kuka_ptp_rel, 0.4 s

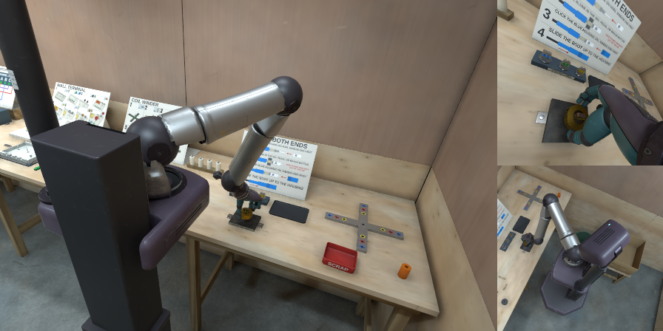R joints 39 78 23 113 12 -46 -32, 463 -91 50, 1 3 -100, 94 -34 0, 58, tips 15 10 124, 24 83 126, 6 83 126, -10 41 66, -21 39 59. Torso joints 906. Base. Camera -402 -387 786, 82 28 -50, 36 -93 7

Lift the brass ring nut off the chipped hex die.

PTP_REL {A1 -4.27, A2 4.94, A3 11.42, A4 -9.85, A5 39.76, A6 -17.29, A7 10.70}
GRIP(57.4)
SET_torso({t1 -0.9})
